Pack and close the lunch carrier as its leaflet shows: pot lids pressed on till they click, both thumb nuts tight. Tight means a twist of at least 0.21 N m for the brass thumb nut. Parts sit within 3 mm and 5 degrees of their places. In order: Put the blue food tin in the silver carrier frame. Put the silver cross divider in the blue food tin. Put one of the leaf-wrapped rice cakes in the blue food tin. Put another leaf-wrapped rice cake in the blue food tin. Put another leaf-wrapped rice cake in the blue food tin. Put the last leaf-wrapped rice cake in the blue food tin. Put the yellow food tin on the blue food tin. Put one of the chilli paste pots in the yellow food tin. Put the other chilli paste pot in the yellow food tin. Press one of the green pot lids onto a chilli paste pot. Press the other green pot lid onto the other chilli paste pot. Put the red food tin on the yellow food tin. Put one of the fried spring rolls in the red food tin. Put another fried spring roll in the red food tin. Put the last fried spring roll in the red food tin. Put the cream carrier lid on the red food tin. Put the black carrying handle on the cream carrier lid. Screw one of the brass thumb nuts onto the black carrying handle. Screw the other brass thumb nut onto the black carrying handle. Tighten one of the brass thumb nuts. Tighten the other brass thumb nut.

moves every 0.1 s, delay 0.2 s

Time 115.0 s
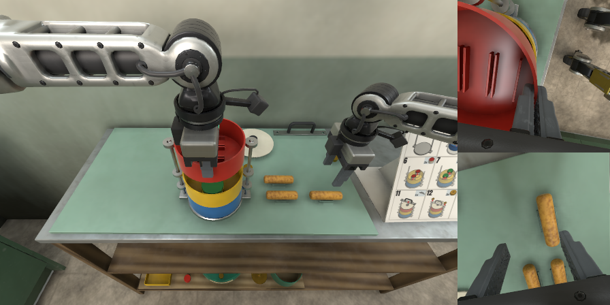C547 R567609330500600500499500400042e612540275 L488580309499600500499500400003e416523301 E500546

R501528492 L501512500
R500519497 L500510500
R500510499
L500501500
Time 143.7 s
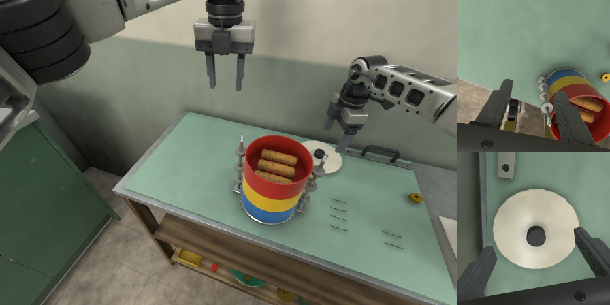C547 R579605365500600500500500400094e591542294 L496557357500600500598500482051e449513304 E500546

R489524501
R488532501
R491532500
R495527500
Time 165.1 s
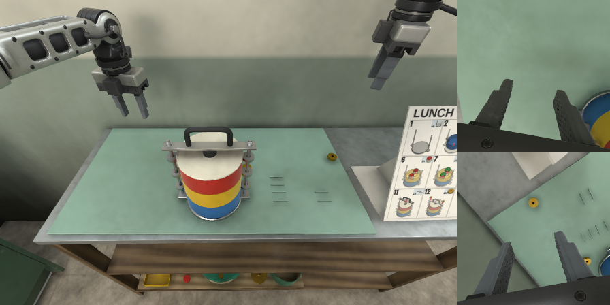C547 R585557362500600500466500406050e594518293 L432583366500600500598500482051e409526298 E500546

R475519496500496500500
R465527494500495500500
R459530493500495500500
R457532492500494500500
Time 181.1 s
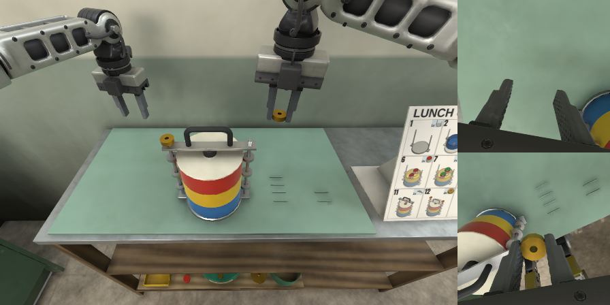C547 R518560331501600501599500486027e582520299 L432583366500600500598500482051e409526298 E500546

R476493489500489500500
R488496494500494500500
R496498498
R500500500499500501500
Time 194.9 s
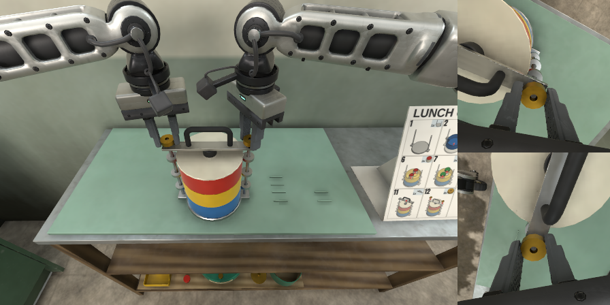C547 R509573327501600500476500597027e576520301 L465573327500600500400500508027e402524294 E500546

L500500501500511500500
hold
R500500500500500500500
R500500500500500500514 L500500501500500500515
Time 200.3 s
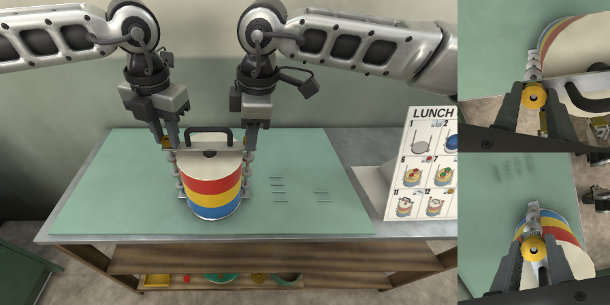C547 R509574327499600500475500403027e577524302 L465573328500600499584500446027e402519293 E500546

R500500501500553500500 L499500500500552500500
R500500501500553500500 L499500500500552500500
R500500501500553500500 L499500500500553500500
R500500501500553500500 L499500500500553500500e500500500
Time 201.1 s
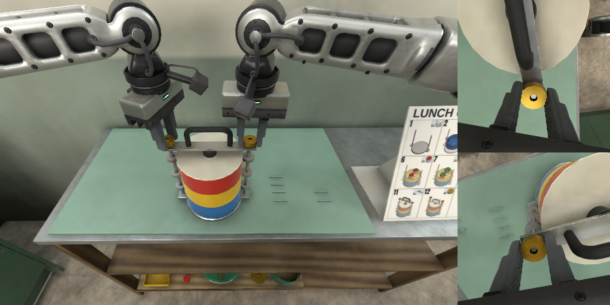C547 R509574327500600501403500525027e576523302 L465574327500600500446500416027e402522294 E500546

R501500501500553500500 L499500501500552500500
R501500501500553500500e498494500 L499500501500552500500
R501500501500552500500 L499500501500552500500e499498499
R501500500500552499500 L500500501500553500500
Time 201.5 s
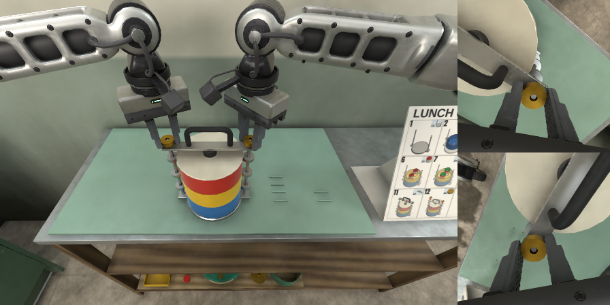C547 R509574327501600500458500591027e576521302 L465573327500600500401500489027e402523294 E500546

R501500500500541499500 L500500501500541500500
R501500500500520500500 L500500501500520500500
hold
hold
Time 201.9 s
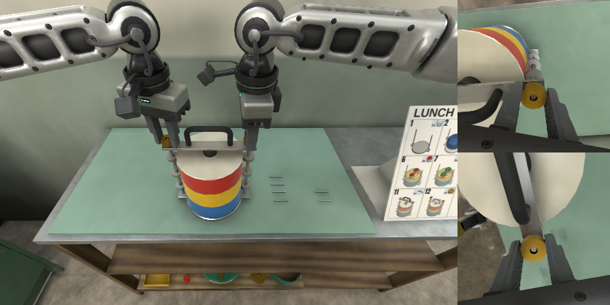C547 R509574327501600500504500600027e576520301 L465573327500600500406500535027e402523294 E500546

R501500500500500500515 L500500501500499500514
R501500500500500500511 L500500501500499500511
hold
hold
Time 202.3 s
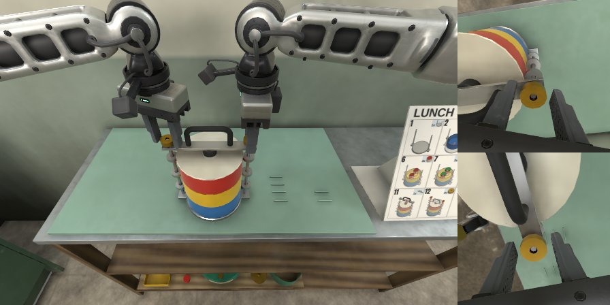C547 R509574327501600500504500600038e576520301 L465573328500600500406500535039e402523294 E500546

R499500500500496500500 L500500500500497500500
R500500500500478500500 L500500500500479500500
R500500500500459500500 L500500500500458500500
R500500500500450500500 L500500500500449500500
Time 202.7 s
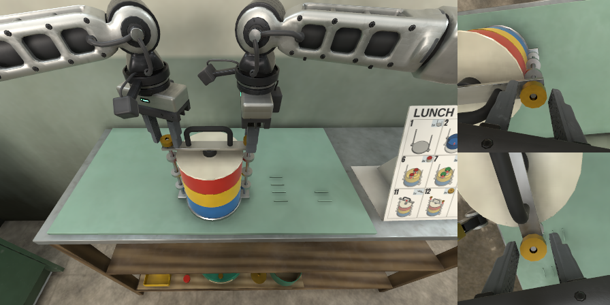C547 R509574327501600500490500600038e576520301 L465573328500600500403500522038e402523294 E500546

R500500500500448500500 L500500500500448500500
R500500501500447500500 L500500500500448500500
R500500501500447500500 L500500500500447500500e499495499
R500500500501447500500 L500500500500447500500
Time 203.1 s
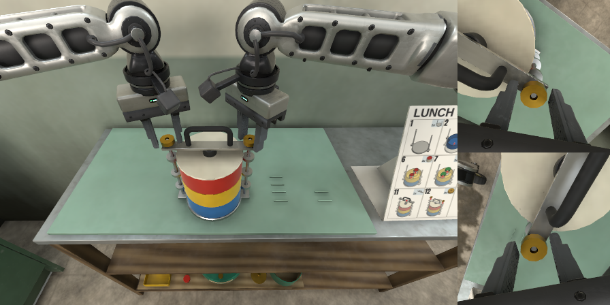C547 R509574328500600500418500557038e576522301 L465573328499600500420499440038e402523294 E500546

R500500499501448500500 L500500500500448500500
R500500500500448500500 L500500500501448500500
R500500500500447500500 L500500500501447500500
R500500500500447500500 L500500500500447499500
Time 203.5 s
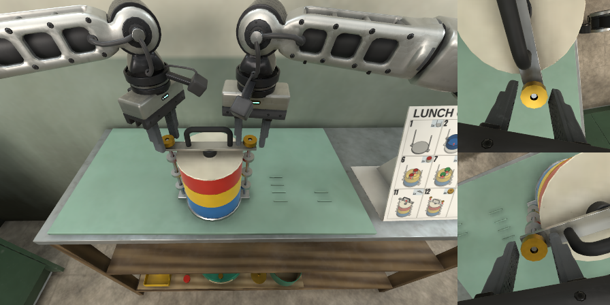C547 R509574327500600501400500492038e577523301 L465574328499600500476500403038e402521294 E500546

R500500500500448500500 L500500500500448499500e500494499
R499500500500448500500 L500500500500448500500
R500500500500448500500 L500500500500448500500
R500500500500447500500 L500500500500447500500
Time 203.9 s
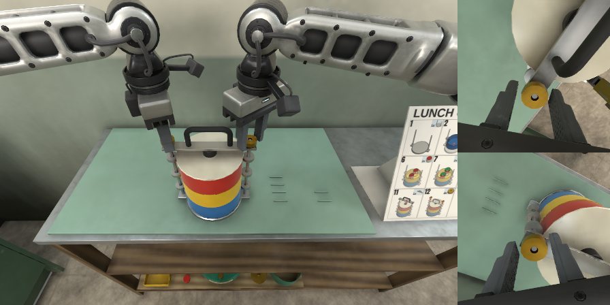C547 R509574327499600501443500418038e577524302 L465573328500600500560500420038e402520293 E500546

R500500500500447500500 L500500500500447500500
R500500500500448500500e500499500 L500500499500448500500
R500500500500448500500 L500500500500448500500
R500500500500448500500 L500499500500448500500
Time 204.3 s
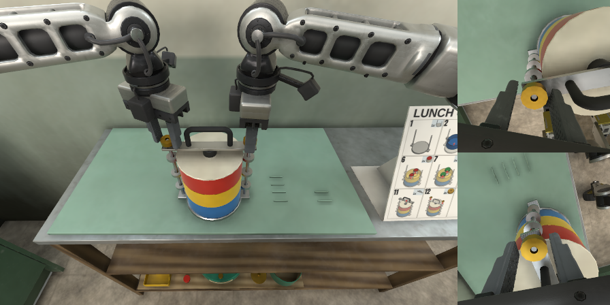C547 R509574327499600500508500400038e577525302 L465574327500600500597500476038e402519293 E500546

R500500500500447500500 L500500500500447500500
R500500500500447500500 L500500500500447500500e501493499
R500500500500448500500 L500500500500448500500
R500500500500448500500 L500500500500448500500
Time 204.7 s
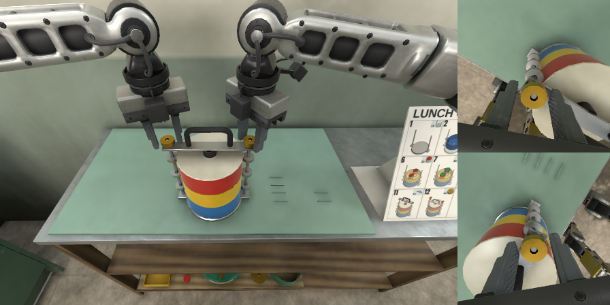C547 R509574327499600499576500435038e577526302 L465574327500600500585500552038e402517293 E500546

R500500500500451500500 L500500500500451500500
R500500500500469500500 L501500500500469500500
R500500500500489500500
L500500500
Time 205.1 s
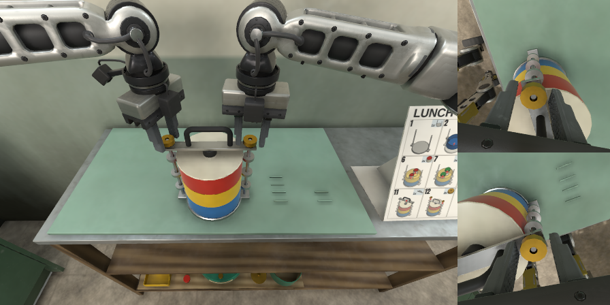C547 R509574327500600499600500496038e576526302 L465573327500600500535500594038e402516293 E500546

L499500500500500500500
hold
R500500500500500500486 L500500500500500500486
hold
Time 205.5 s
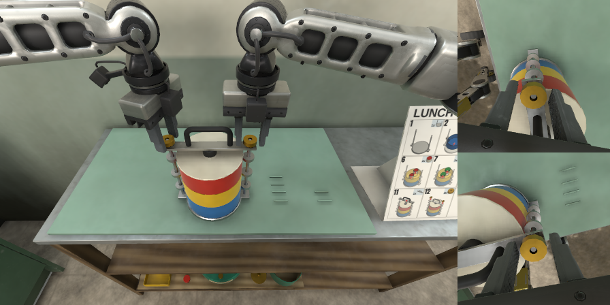C547 R509574327500600499600500496035e576526302 L465573327500600500535500594036e402516293 E500546

hold
R500500500500500500495 L500500500500500500495
R500500500500504500500 L500500500500504500500
R500500500500522500500 L500500500500522500500
R500500500500541500500 L500500500500541500500
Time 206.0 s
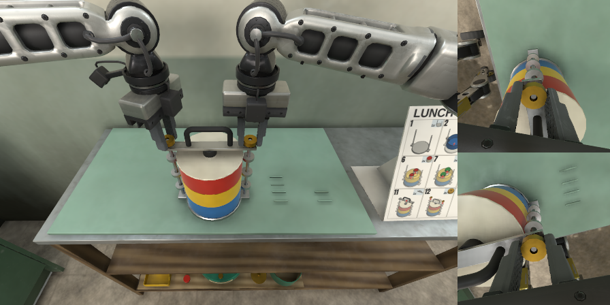C547 R509574327500600499600500496027e576526302 L465573327500600500535500594027e402516293 E500546

R500500500500550500500 L500500500500551500500
R500500500500552500500e502494499 L500500500500552500500
R500500500500553500500 L500500500500552500500
R500500500500553500500 L500500500500553500500e502499501
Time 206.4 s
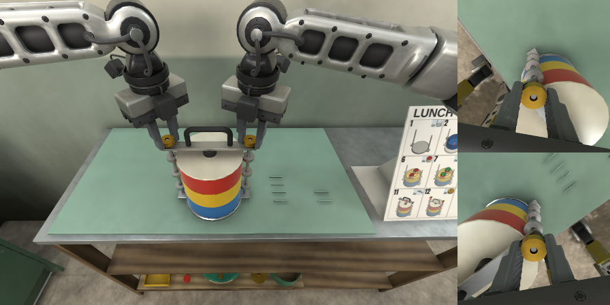C547 R509574327499600499580500440027e577525302 L465573328500600500582500557027e402518293 E500546

R500500500500553500500 L500500500500553500500
R500500500500552500500 L500500500500552500500
R500500500500552500500 L500500500500552500500
R500500500500553500500 L500500500500553500500
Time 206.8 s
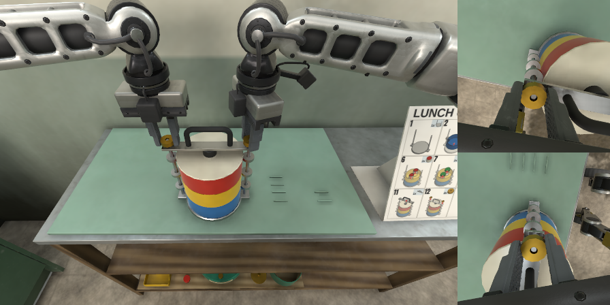C547 R509574327499600500514500401027e577524301 L465574328500600500598500482027e402518293 E500546

R500500501500553500500 L499500500500553500500
R500500501500553500500 L499500500500552500500
R500500501500553500500 L499500500500552500500
R500500501500552500500 L499500500500553500500e500500500
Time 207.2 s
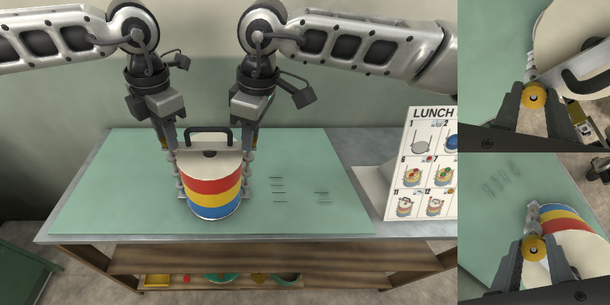C547 R509574327499600501440500420027e577524302 L465574328500600500557500418027e402521293 E500546

R500500501500552500500 L499500500500553500500
R500500501500553500500 L499500500500552500500
R500500501500553500500 L499500500500552500500
R500500501500553500500 L499500501500553500500
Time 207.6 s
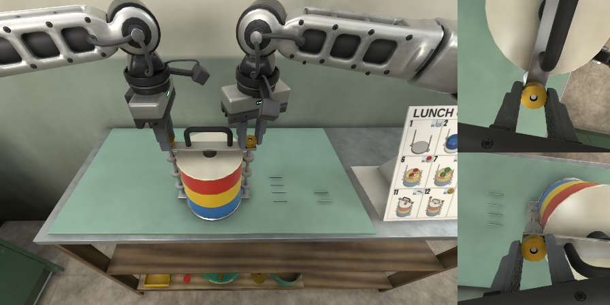C547 R509574327500600501401500486027e577523302 L465574327500600500482500402027e402521294 E500546

R500500501500552500500 L499500501501553500500
R501500501500552500500 L499500501501552500500
R501500501500553500500e500494499 L499500501500552500500e501499501
R501500501500553500500 L499500501500552500500
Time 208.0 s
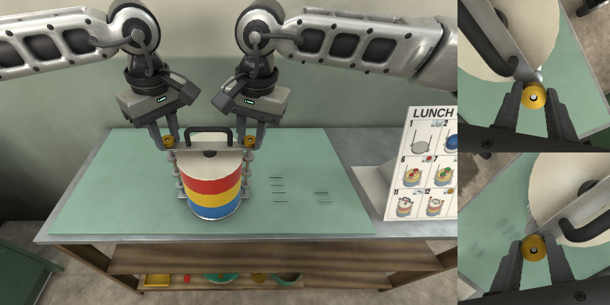C547 R509574327501600501426500567027e576522302 L465574327500600500413500451027e402523294 E500546

R501500500500553500500 L499500501500553500500
R501500500500549500500 L500500501500549500500
R501500500500531500500 L500500501500530500500
L500500501500511500500
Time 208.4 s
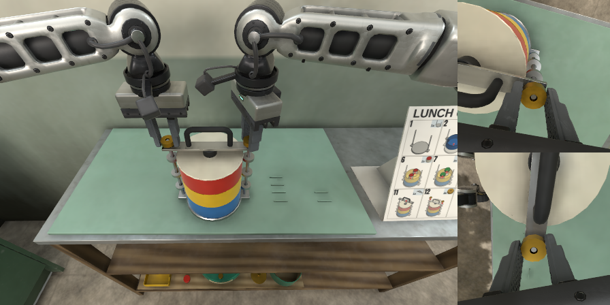C547 R509574327501600500486500599027e576521301 L465574327500600500402500518027e402524294 E500546

hold
hold
R501500500500500500514 L500500501500500500514
R501500500500500500511 L500500501500500500511
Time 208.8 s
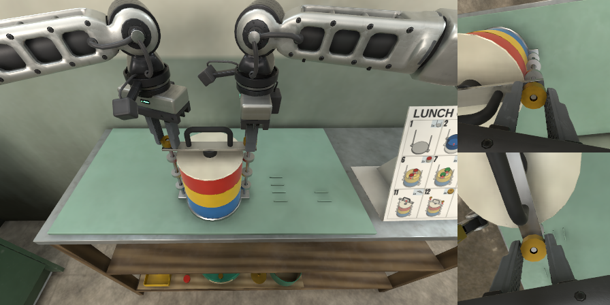C547 R509574327501600500504500600027e576521301 L465574327500600500406500535027e402524294 E500546

hold
hold
R499500500500496500500 L500500500500496500500
R500500500500478500500 L500500500500478500500
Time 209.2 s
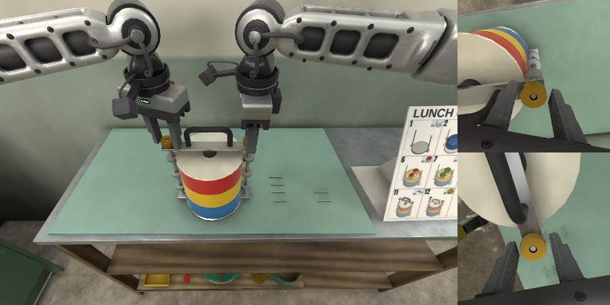C547 R509574327501600500504500600038e576521301 L465574328500600500406500535038e402524294 E500546

R500500500500458500500 L500500500500458500500
R500500500500449500500 L500500500500449500500e499496499
R500500500500448500500 L500500500500448500500
R500500500500448500500 L500500500500448500500
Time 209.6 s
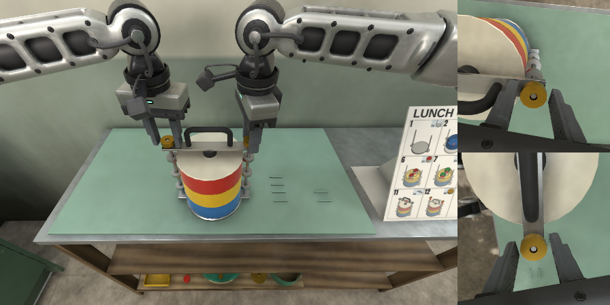C547 R509574327501600500454500589038e576521301 L465574328500600500401500485038e402523294 E500546

R500500500500448500500 L500500500500447500500
R500500500500447500500 L500500500500447500500
R500500500500447500500 L500500500500448500500e501495500
R500500500500448500500 L500500500500448500500
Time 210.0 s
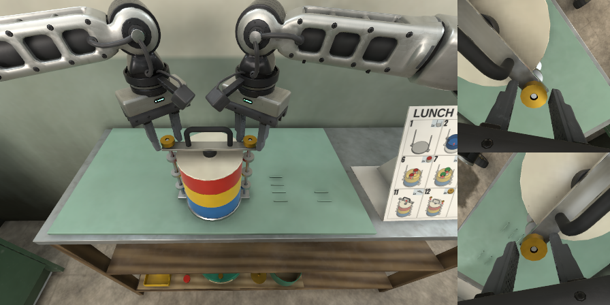C547 R509574327500600501408500540038e577523301 L465574328500600500434500425038e402523294 E500546

R500500500500448500500 L500499500500447500500
R500500500500447500500 L500500499500447500500
R500500500500447500500 L500500500500448500500
R500500500500448500500 L500500500500448500500e500495499
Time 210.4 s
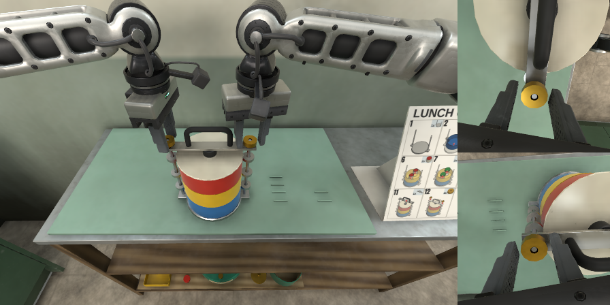C547 R509574327500600501411500454038e577524302 L465574327500600499516499401038e402521293 E500546

R499500500500448501500 L500500500500448500500
R499500500500448501500e500499500 L500500500500448500500
R500500500500448500500 L500500500500447500500
R500500500500447500500 L500500500500447500500
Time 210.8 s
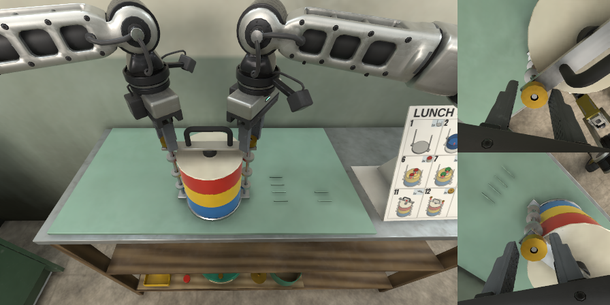C547 R509574327499600500469500405038e577525301 L465574327500600499581499441038e402519293 E500546

R500501500500447500500 L500500500500448500500
R500500500500448500500 L500500500500448500500
R500500500500448500500 L500500500500447500500
R500500500500447500500 L500500500500447500500e501492499
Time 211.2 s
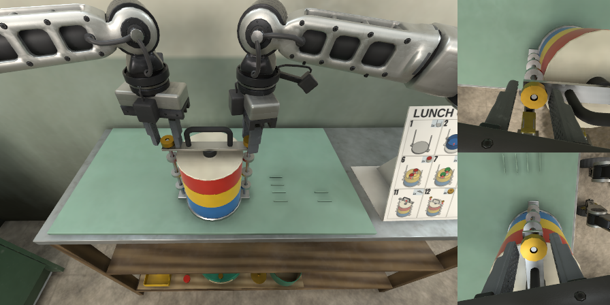C547 R509574327499600500546500411038e577525302 L465574327501600500599499515038e401519293 E500546

R500500500500447500500 L500500500500448500500
R500500500500448500500 L500500500500448500500
R500500500500451500500 L500500500500451500500
R500500500500469500500 L500500500500469500500
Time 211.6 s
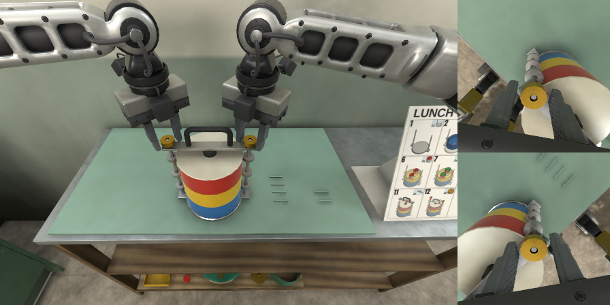C547 R509574327499600499592500460038e576526302 L465574327501600500567499574038e402516293 E500546

hold
hold
R500500500500500500500
hold
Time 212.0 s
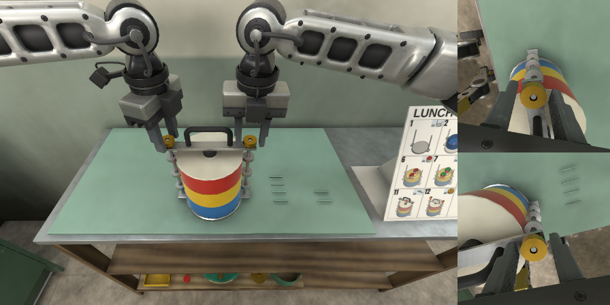C547 R509574327500600499600500496038e576527302 L465574328501600501535499594038e402516292 E500546

hold
R500500500500500500486 L500500500500500500486
hold
hold
R500500500500500500495 L500500500500500500495
